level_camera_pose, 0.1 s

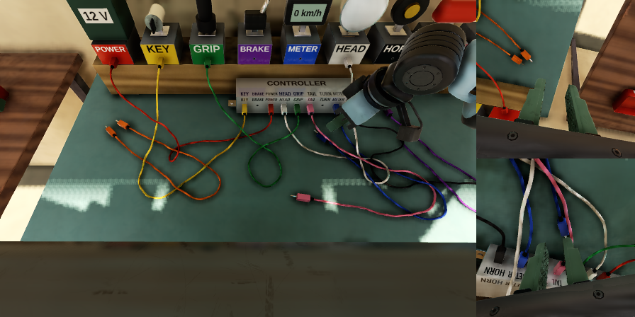R 225 400 323, -19 95 24, -78 0 -62, 20. L -401 260 249, 1 95 31, -100 1 2, 27. Base. Head 0 60. Camera 460, 0 87 50, 100 0 0
R556600331481595524422500438020 L400565312501595531400501502027 B500500500 E500500

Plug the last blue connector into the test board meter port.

R554606329481595525422500438020
